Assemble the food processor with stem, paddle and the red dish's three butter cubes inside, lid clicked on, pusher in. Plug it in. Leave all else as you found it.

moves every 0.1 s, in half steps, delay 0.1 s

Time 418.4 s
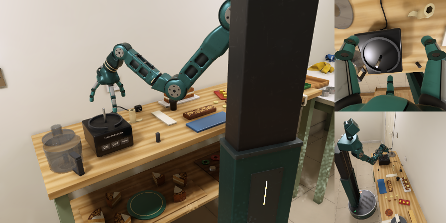C524 R431606526491599511599510492148t500416653i573542653m427542653e507585501

hold
R505500503502500508500
R511498509508498518500
R521496515512496528500
R528492519512496530500
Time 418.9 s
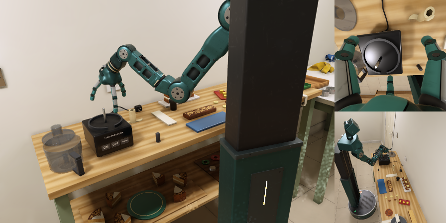C524 R431606527482597514598519493148t500416653i573542653m427542653e510588500

R540488526513496526500
R550484537510494518500
R560480544507490509500
R568478550503488499500
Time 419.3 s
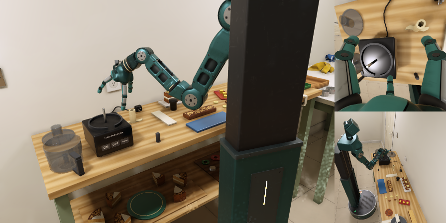C524 R440603533466592520594535499148t500416653i573542653m427542653e523595499

R566480546501490494500
R556484535502492497500
R534490520
R517496507500498500500
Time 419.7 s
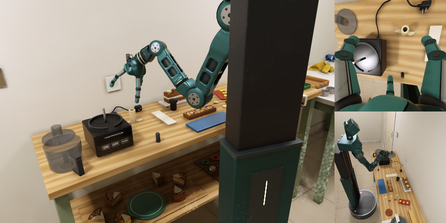C524 R452599542465592520594534507148t500416653i573542653m427542653e529597504

hold
hold
hold
B501500503
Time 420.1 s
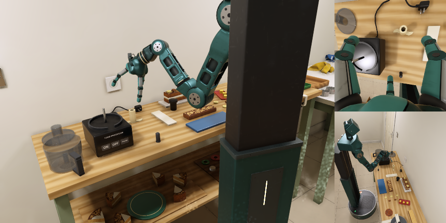C524 R453599542465592519594534507148t500416653i573542653m427542653e530597504

B502500511
B505500523
R498500499 B508500535
B511500545
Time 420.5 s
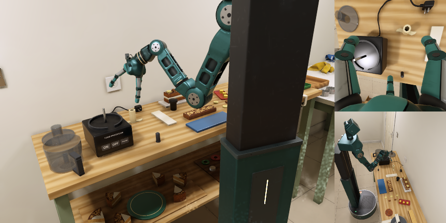C524 R450599539464592518593534511148t500416653i573542653m427542653e528597504

B512501555
R497500501 B514501563
B516501570
R499500497 B517501575
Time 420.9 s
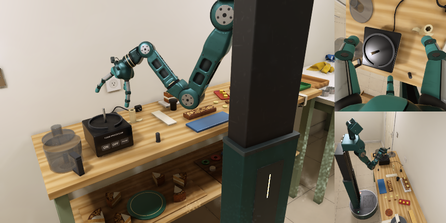C524 R437599524462592512590534526148t500416653i573542653m427542653e521597503

B518501580
B518501582
R498500499500498500500 B519502582
B518502582
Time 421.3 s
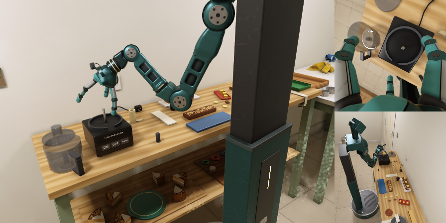C524 R424599501460592503582534546148t500416653i573542653m427542653e510597499

R501500498 B518501578
B517501573
B516501568
B514501562
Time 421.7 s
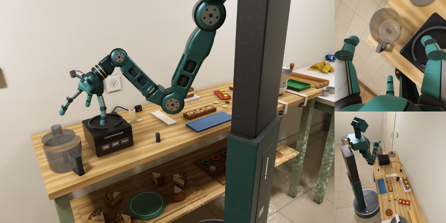C524 R417599476461592494569534564148t500416653i573542653m427542653e501597494

B511501552
R501500503 B509501543
B507501532
B505501520
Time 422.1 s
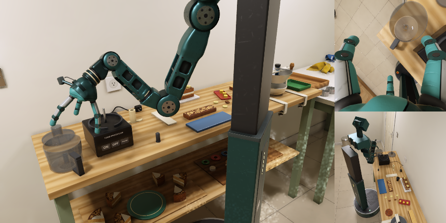C524 R415599458462592488559534574148t500416653i573542653m427542653e495597488

R501498503500502500500 B502500508
hold
hold
hold
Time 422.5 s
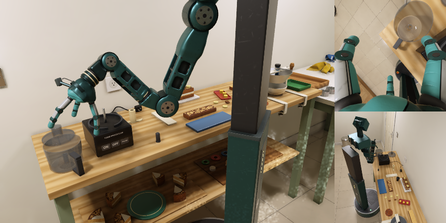C524 R415599457463592487558534574148t500416653i573542653m427542653e495597487

hold
hold
R481506512501498498500
R460514525504496498500
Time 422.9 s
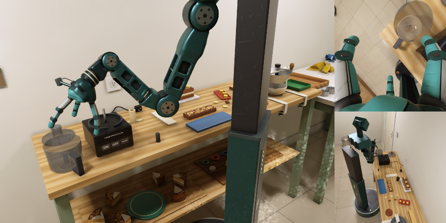C524 R415599457463592487558534574148t500416653i573542653m427542653e495597487

R439524541505494503500
R427530550508492507500
R429534553508494502500
R437532549510494494500
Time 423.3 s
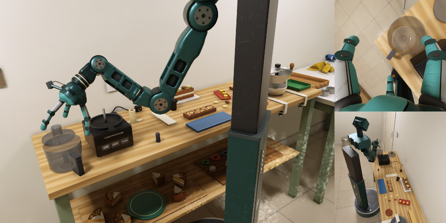C524 R400605467462592490554531579148t500416653i573542653m427542653e487593491

R449528540510496483500
R461524530510496471500
R471520522509498466500
R478518517507498465500
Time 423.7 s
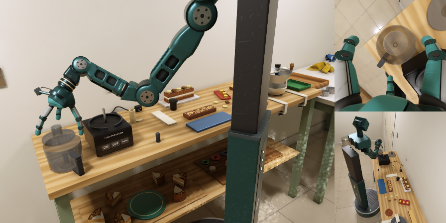C524 R393610473476597495555517582148t500416653i573542653m427542653e477587492

R483522513506500466500
R487526511506500471500
R494530506504500481500
R499530502
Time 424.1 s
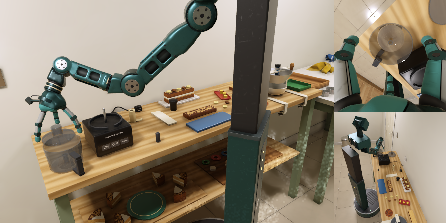C524 R390615476499600500557501582148t500416653i573542653m427542653e465576492

R503520499
hold
hold
hold
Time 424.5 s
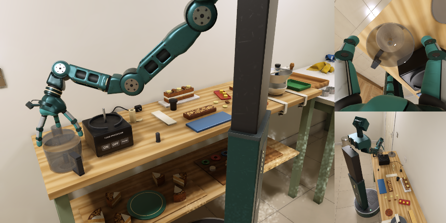C524 R390618476500600500557500582148t500416653i573542653m427542653e464575492

R500520500
R500538500
R502550501
R500548500
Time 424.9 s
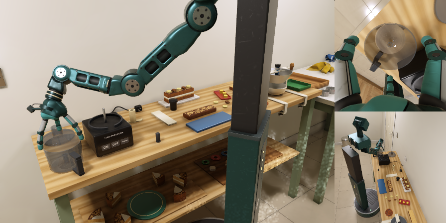C524 R390625476500600500557500582148t500416653i573542653m427542653e465576492

R500544500
R500536500
R500520500
hold
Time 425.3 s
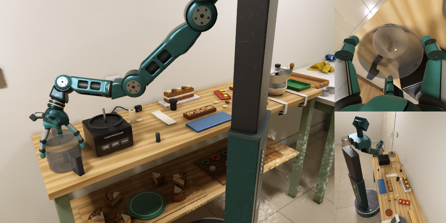C524 R390632476500600500557500582148t500416653i573542653m427542653e466577492

R500500500
Rt500503500i498499500m502499500
Rt500508500i496498500m504498500
Rt500505500i496498500m504498500
Rt500503500i496498500m504498500
Rt500502500i499499500m504498500
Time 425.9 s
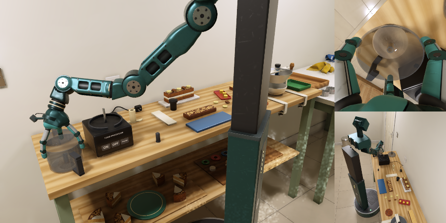C524 R390632476500600500557500582141t500422653i569540653m432539653e466577492

Ri501501500m504498500
Rt500499500i499499500m501500500
Rt500512503i480489504m517490504
Rt500527503i462478502m536479502
Rt500538502i450471498m550471497
Rt500537501
hold
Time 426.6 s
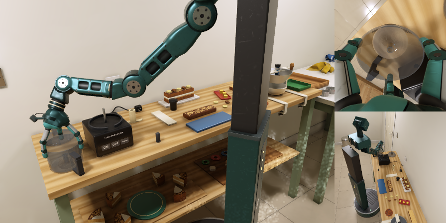C524 R390632476500600500557500582134t500425653i566538653m435537653e466577492

hold
Ri451472497
hold
R501496498t500533501i453473498m547473497
R502480497i454474499m546474498
R508462491500498500500
R522454474500494500500t500531502i455475499m544474499
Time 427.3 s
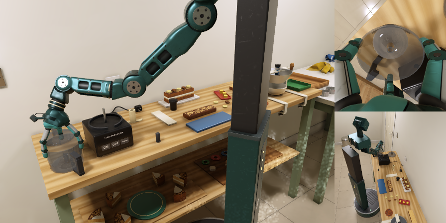C524 R390631475500600500557500582134t500426653i566538653m435538653e466577492

R539454453500490500500i456475500m544475499
R555454435500486500500i456476500m543475499
R565454422500484500500t500530502i456476500
R569456418500482500500i456476500
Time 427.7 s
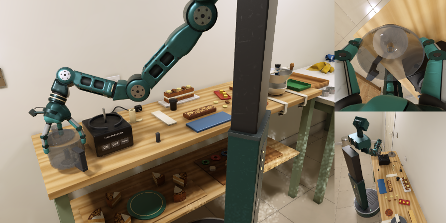C524 R399621465499600500550500587134t500426653i566538653m435538653e472582487

R569456418500482500500i456476500
R569454418499480497500i456476500
R569454418499480497500i456476500
R567454419498480499500i456477500
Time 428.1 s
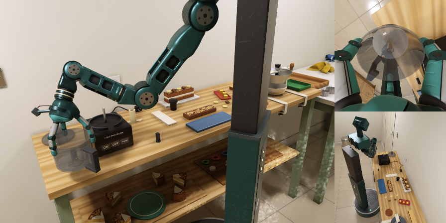C524 R412613450499600500539500592134t500426653i566538653m435538653e476585481

R568456417498480499500i456477500
R566454416501478498500i456477500
R562454414501478498500i456477500
R561454413498478499500i456477500
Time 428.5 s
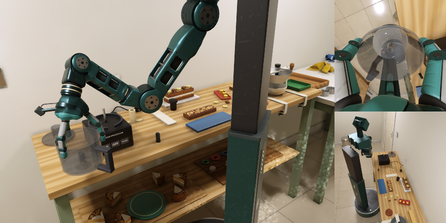C524 R426604433499600501525500597134t500426653i566538653m435538653e479585472

R559454412498478499500i456477500
R557456411498478499500i456477500
R556456410500478500500i456477500
R554458409500480500500i456477500
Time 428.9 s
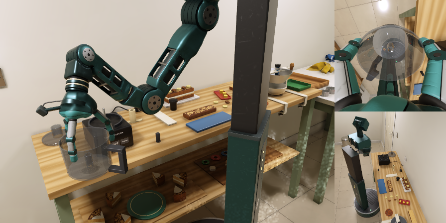C524 R440594412499600500507500600134t500426653i566538653m435538653e481580457

R553458406499480497500i456477500
R551460405499480497500i456477500
R551460405498480499500i455478500
R552462408499482502500i455478500
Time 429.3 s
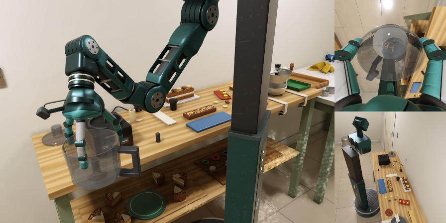C524 R450586395500600501494499600134t500426653i566538653m435538653e483573447

R550466411500484500500i455478500
R543472428498486499500i455478500
R532478445498490499500i455478500
R517486471498494499500i455478500
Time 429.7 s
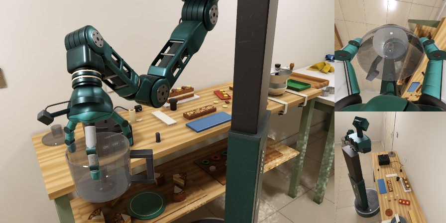C524 R461579376500600501482499598134t500426653i566538653m435538653e487563434

Ri455478500
Ri455478500m543476499
Rt499530502i455478500
Rt499530502i455478500
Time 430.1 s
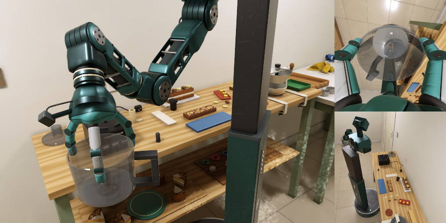C524 R463578373500600500480500598134t500426653i566538653m435538653e488562433

Rt499530502i455478500
Rt499530502i455478500 B498500497
Rt499530502i455479500 B492500486
Rt499530502i455479500 B484500471
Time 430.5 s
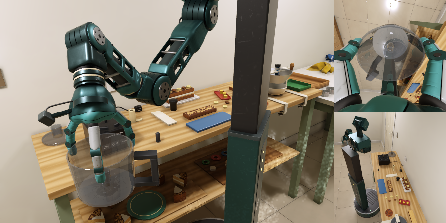C524 R462578373500600500480500598134t500426653i566538653m435538653e488562433

R502498501t499530502i455479500 B476501455
Rt499530502i455479500 B469502443
R504496500t499530502i455479500 B463502434
Rt499530502i454479500 B460503429
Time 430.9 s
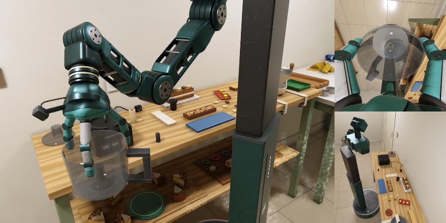C524 R457578380500600500492500600134t500426653i566538653m435538653e490562436

Rt499530502i454479500 B458503425
Rt499530502i454479500 B458503425
Rt499530502i454479500 B460503430
Rt499530502i454479500 B465502436
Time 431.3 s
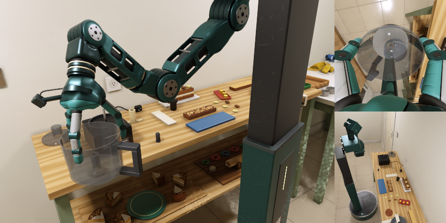C524 R452578391500600500513500599134t500426653i566538653m435538653e495562440

Rt499530502i454479500m543476499 B470502447
Rt499530502i454479500m543476499 B477501459
Rt499530502i454480500m543476499 B484501472
R499500502t499530502i454480500m543476499 B494501487
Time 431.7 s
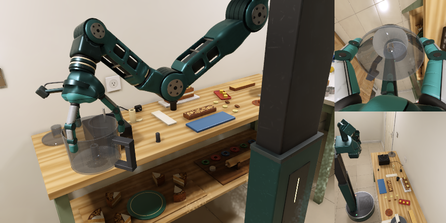C524 R449578401500600500529500596134t500426653i566538653m435538653e499562442

R500500500t499530502i454480500m543476499 B502500491
R499498502t499529502i454480500m543476499 B511500482
Rt499529502i454480500m543476499 B519500465
R497498510t499529502i454480500m543476499 B526499449
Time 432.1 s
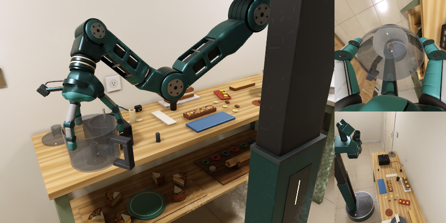C524 R447578405500600500533500595134t500426653i566538653m435538653e499562445

R497498512t499529502i454480500m543476499 B532499436
Rt499529502i454480500m543476499 B536498428
Rt499529502i454480500m543476499 B539498424
Rt499529502i454480500m543476499 B540497421
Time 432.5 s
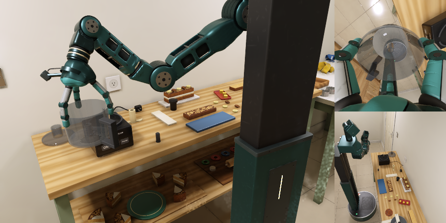C524 R434578439500600500548500588134t500426653i566538653m435538653e491562469

R503496499t499529502i454480500m543476499 B540497422
Rt499529502i454480500m543476499 B538497427
Rt499529502i454480500m543476499 B533498436
Rt499529502i454480500m543476499 B527498447
